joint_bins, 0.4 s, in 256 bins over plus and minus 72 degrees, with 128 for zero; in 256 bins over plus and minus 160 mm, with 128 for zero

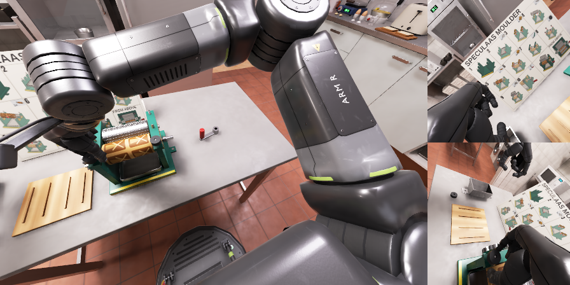R joints 124 7 -98 103 85 -55 53, 414 145 956, -1 -1 -100, 63 77 -1, 21, tips 15 21 124, 15 72 125, 7 43 74, -10 40 66, -22 39 59. L joints 140 76 -112 97 95 -70 10, 513 419 1013, 0 0 -100, -98 19 0, 17, tips 17 -24 106, 17 -69 107, 6 -44 74, -10 -40 66, -21 -40 59. Torso joints 189. Base. Camera 142 -30 1263, 53 -29 -80, -40 -91 7

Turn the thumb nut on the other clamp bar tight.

129 125 129 129 126 128 133 32 128 133 128 128 122 128 128 128 128 128 128 128 128 128 128 128 128 128 128 128 128 128 47 128 128 128 128 128 128 128 128 128 128 128 128 128 128 128 128 128 128 128
